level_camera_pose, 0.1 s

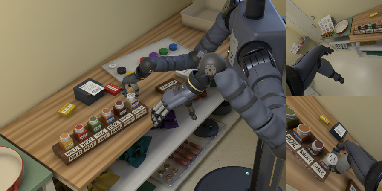R -134 1125 1471, 0 100 0, -86 0 52, 41, tips 15 15 125, 24 71 125, 7 71 125, -10 43 56, -22 42 50. L 48 774 887, 0 100 0, 100 0 -2, 96, tips 15 12 123, 21 -106 124, 4 -106 125, -13 -107 122, -28 -104 102. Base. Camera 1238, -4 61 79, 100 6 0
R467781618500600500414500552041t500500500i500500500m500500500r500500500l500500500 L512694472500600500600500498096t500500500i500500500m500500500r500500500l500500500 B500500500

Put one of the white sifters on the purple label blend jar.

R467781618500600500414500552049t500495500i500507500m500508500r500500501l501500500
